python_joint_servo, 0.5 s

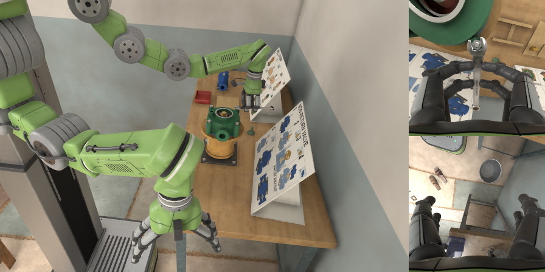R joints 24 -22 92 47 110 159 70, 446 -359 307, 0 -1 -100, 96 28 -1, 126, tips 18 -82 142, 18 82 142, -18 82 142, -18 -82 142. L joints 16 36 17 51 133 130 37, 622 353 209, 0 1 -100, -18 98 1, 9, tips 18 14 130, 18 -12 130, -18 -12 130, -18 12 130. Torso joints 827. Base. Camera 511 -654 836, -6 78 -62, 99 11 5
right.servo_j([0.416, -0.385, 1.607, 0.820, 1.919, 2.771, 1.229])
right.gripper.move(0.126)
right.move_thumb(0.018, -0.082, 0.142)
right.move_index(0.018, 0.082, 0.142)
right.move_middle(-0.018, 0.082, 0.142)
right.move_ring(-0.018, -0.082, 0.142)
left.servo_j([0.278, 0.626, 0.294, 0.897, 2.313, 2.275, 0.644])
left.gripper.move(0.009)
left.move_thumb(0.018, 0.014, 0.130)
left.move_index(0.018, -0.012, 0.130)
left.move_middle(-0.018, -0.012, 0.130)
left.move_ring(-0.018, 0.012, 0.130)
torso.move(0.827)
base.move(0.000, 0.000, 0.000)

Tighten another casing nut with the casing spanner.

right.servo_j([0.418, -0.388, 1.609, 0.822, 1.920, 2.771, 1.228])
right.move_thumb(0.018, -0.083, 0.141)
left.servo_j([0.244, 0.570, 0.365, 0.890, 2.304, 2.292, 0.246])
left.gripper.move(0.000)
left.move_thumb(0.018, 0.013, 0.130)
left.move_index(0.017, -0.007, 0.126)
left.move_middle(-0.019, -0.009, 0.129)
left.move_ring(-0.019, 0.007, 0.126)
